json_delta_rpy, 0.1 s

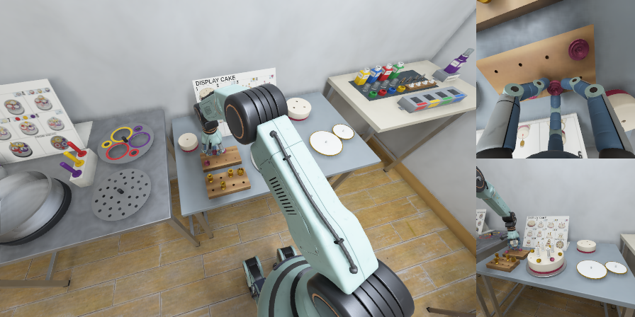R 579 162 50, -1 0 -100, 71 71 -1, 22, tips 0 -20 147, 16 9 147, -17 10 147. Base. Camera 44 191 746, 55 -15 -82, -27 -96 0

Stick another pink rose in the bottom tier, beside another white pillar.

{"arm": {"position": {"x": 0.8, "y": -1.3, "z": 13.6}, "grip": 0.04, "thumb": {"thumb_x": 0.0, "thumb_y": 3.2, "thumb_z": -0.9}, "index": {"index_x": -3.3, "index_y": -3.0, "index_z": -1.4}, "middle": {"middle_x": 4.1, "middle_y": -2.1, "middle_z": -2.1}}}
